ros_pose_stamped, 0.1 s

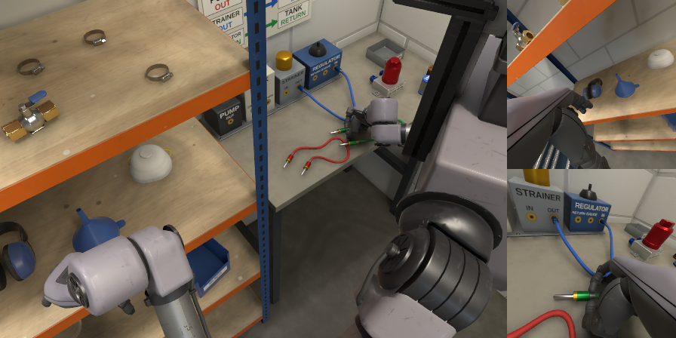R 314 -471 -3, 30 17 -94, 30 -95 -8, 4, tips 16 33 108, 22 60 109, 5 43 74, -11 40 66, -27 38 59. L 487 386 347, 0 0 -100, -100 0 0, 96, tips 15 12 123, 26 -105 124, 5 -106 125, -16 -106 122, -40 -102 103. Base. Camera 117 501 996, 31 -55 -78, -89 -46 -4
right_pose: {position: {x: 0.3140, y: -0.4712, z: -0.0027}, orientation: {x: -0.975, y: -0.141, z: -0.161, w: 0.066}}
right_gripper: {position: 0.0040}
right_thumb: {thumb_x: 0.0158, thumb_y: 0.0326, thumb_z: 0.1082}
right_index: {index_x: 0.0220, index_y: 0.0598, index_z: 0.1093}
right_middle: {middle_x: 0.0050, middle_y: 0.0434, middle_z: 0.0743}
right_ring: {ring_x: -0.0113, ring_y: 0.0401, ring_z: 0.0661}
right_little: {little_x: -0.0271, little_y: 0.0377, little_z: 0.0592}
left_pose: {position: {x: 0.4866, y: 0.3864, z: 0.3467}, orientation: {x: -0.707, y: 0.707, z: 0.000, w: 0.000}}
left_gripper: {position: 0.0960}
left_thumb: {thumb_x: 0.0150, thumb_y: 0.0120, thumb_z: 0.1231}
left_index: {index_x: 0.0259, index_y: -0.1054, index_z: 0.1244}
left_middle: {middle_x: 0.0050, middle_y: -0.1062, middle_z: 0.1253}
left_ring: {ring_x: -0.0161, ring_y: -0.1063, ring_z: 0.1217}
left_little: {little_x: -0.0397, little_y: -0.1020, little_z: 0.1032}
base: {forward: 0.0000, left: 0.0000, turn_left: 0.000}

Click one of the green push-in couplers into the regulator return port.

right_pose: {position: {x: 0.3146, y: -0.4754, z: -0.0047}, orientation: {x: -0.972, y: -0.156, z: -0.160, w: 0.069}}
right_gripper: {position: 0.0000}
right_thumb: {thumb_x: 0.0158, thumb_y: 0.0347, thumb_z: 0.1082}
right_index: {index_x: 0.0220, index_y: 0.0576, index_z: 0.1093}
right_middle: {middle_x: 0.0050, middle_y: 0.0434, middle_z: 0.0749}
right_ring: {ring_x: -0.0113, ring_y: 0.0401, ring_z: 0.0667}
right_little: {little_x: -0.0271, little_y: 0.0377, little_z: 0.0593}
left_pose: {position: {x: 0.4866, y: 0.3863, z: 0.3467}, orientation: {x: -0.707, y: 0.707, z: 0.000, w: 0.000}}
